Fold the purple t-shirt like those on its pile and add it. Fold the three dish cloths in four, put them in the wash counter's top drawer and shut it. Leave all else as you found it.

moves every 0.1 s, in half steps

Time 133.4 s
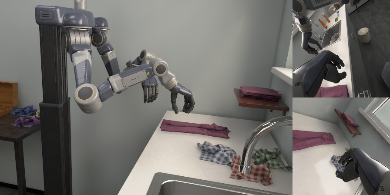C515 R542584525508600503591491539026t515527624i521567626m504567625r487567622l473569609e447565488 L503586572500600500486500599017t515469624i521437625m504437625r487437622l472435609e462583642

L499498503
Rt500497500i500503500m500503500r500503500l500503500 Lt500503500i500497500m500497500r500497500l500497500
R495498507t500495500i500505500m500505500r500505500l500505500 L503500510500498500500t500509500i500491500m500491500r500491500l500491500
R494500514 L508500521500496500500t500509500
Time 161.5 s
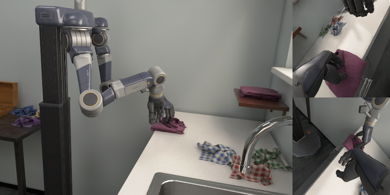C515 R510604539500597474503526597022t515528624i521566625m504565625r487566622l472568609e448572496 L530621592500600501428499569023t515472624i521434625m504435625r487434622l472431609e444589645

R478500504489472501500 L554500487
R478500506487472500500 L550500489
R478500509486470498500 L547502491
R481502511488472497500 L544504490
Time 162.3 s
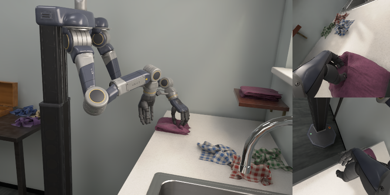C515 R504606543518590459465544582022t515528624i521566625m504565625r487566622l472568609e452569495 L550623587500600500428499569024t515473624i521434625m504435625r487434622l472431609e464583642

R486508513486474494500 L513494498499506498500
R486508513486476494500 L504486503499512498500
R488508512488478493500 L500478509500514500500
R489506510489480492500 L501470511500514500500
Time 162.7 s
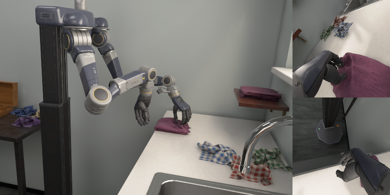C515 R502608545531584455454554570022t515528624i521566625m504565625r487566622l472568609e455568495 L551620588500600500434500575024t515473624i521434625m504435625r487434622l472431609e467582642

R491506509490482494500e512490497 L501468511500512500500
R493506508491486495500 L500472509498510501500
R495504504493488495500 L502474508500508500500
R495502504496490495500 L502478508500506500500
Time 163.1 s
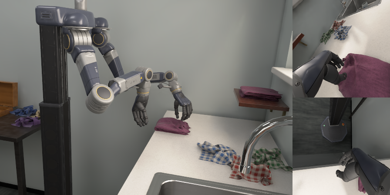C515 R501609546539580454449560561022t515528624i521566625m504565625r487566622l472568609e457567494 L552614590500600500439500580024t515473624i521434625m504435625r487434622l472431609e469580643

R495500504496494497500 L498486505500504500500
L497492504
R496500502 L498496501500502500500
L498498501
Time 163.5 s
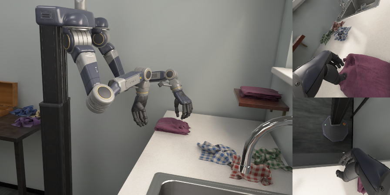C515 R501609547540579454448562559022t515528624i521566625m504565625r487566622l472568609e457567495 L552612590500600500441500581024t515473624i521434625m504435625r487434622l472431609e470580643

hold
hold
L496498502500502500500t500509500i500491500m500491500r500490500l500491500
L495498503500506500500t500517500i500483500m500483500r500482500l500484500
L492498502500514500500t500519500i500481500m500482501l500482500
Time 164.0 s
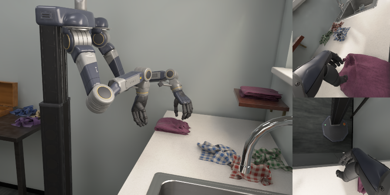C515 R501609547540579454448561560022t515528624i521566625m504565625r487566622l472568609e457567495 L551612591500600500444500583047t515484624i521422626m504422625r487421622l472419609e470579643

L489500501500520500500i500488500m500488500r500488499
L490500503499522498500m500494500l501495500
L488500503500524500500
L486502503500526500500
